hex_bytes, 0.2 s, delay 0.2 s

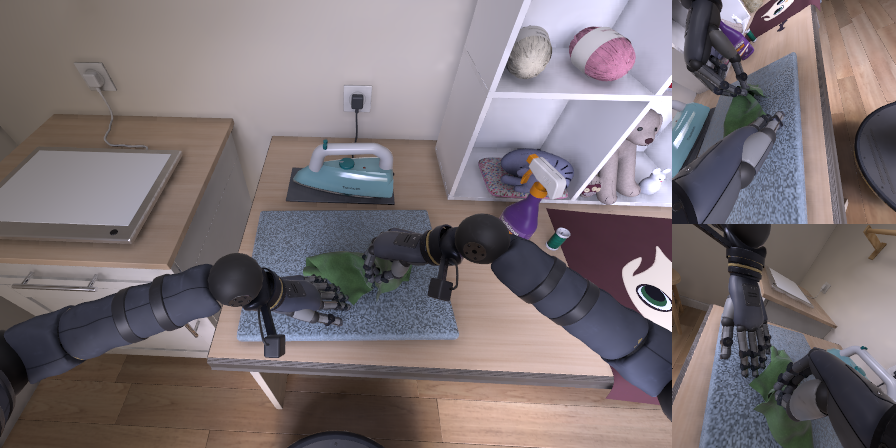R 82 544 320, -17 98 -2, -84 -14 53, 0, tips 16 44 122, 23 56 125, 5 55 125, -10 43 56, -22 41 51. L -70 600 245, -15 98 -8, -87 -17 -46, 29, tips 55 -104 74, 27 -143 97, 4 -153 102, -18 -145 97, -40 -123 85. Base. Head 0 50. Camera 1378, 0 77 64, 100 0 0

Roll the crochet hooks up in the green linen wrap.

8057FE803800800800FFF800800800800800800800800800800800800800800800802815805800800800B18800800800800800800800800800800800800800800800800800800800800
